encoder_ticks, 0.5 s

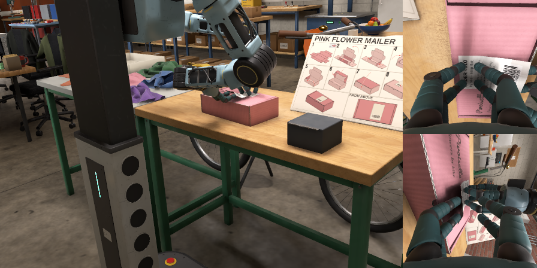R joints 28 21 -97 105 -44 -94 100, 393 -22 938, 94 -6 -33, 33 -2 94, 29, tips 18 -23 131, 19 23 131, -19 22 131, -19 -26 132. L joints 63 3 -86 64 64 -80 58, 479 -29 910, 1 -1 -100, -100 7 -1, 14, tips 18 15 132, 19 -15 131, -19 -14 131, -19 16 131. Torso joints 827. Base. Camera -613 -980 1282, 62 70 -35, 73 -68 -7
2369,2282,943,3242,1550,977,3187,29,18,-23,131,19,23,131,-19,22,131,-19,-26,132,2765,2081,1068,2774,2778,1139,2711,14,18,15,132,19,-15,131,-19,-14,131,-19,16,131,827,0,0,2048

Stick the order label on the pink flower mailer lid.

2354,2281,934,3259,1537,955,3180,29,18,-23,131,19,23,131,-19,23,131,-19,-21,130,2756,2064,1065,2727,2783,1152,2684,26,18,15,131,19,-28,135,-19,-33,135,-19,14,131,826,0,0,2048
